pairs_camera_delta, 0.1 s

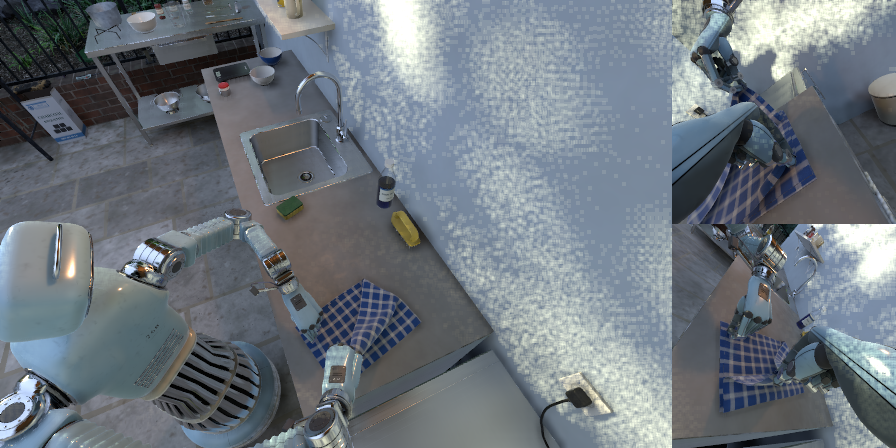R 19 355 772, 22 60 77, 6 -79 60, 0, tips 19 79 127, 19 92 126, 7 68 81, -10 64 58, -22 62 51. L -84 335 935, 5 61 79, -57 -63 52, 0, tips 17 -71 127, 20 -84 123, 6 -62 79, -10 -64 58, -22 -62 51. Camera 1885, -3 -60 -80

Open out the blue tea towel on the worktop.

R: position x=-2 y=+1 z=-4 thumb thumb_x=+0 thumb_y=+23 thumb_z=-11 index index_x=+4 index_y=-24 index_z=-11 middle middle_x=+0 middle_y=-1 middle_z=-4 ring ring_x=+0 ring_y=+0 ring_z=+0 little little_x=+1 little_y=+0 little_z=+0 | L: position x=+3 y=-21 z=-21 thumb thumb_x=+1 thumb_y=-24 thumb_z=-11 index index_x=+4 index_y=+19 index_z=-8 middle middle_x=+2 middle_y=+1 middle_z=-5 ring ring_x=+0 ring_y=+0 ring_z=+0 little little_x=+1 little_y=+0 little_z=+0
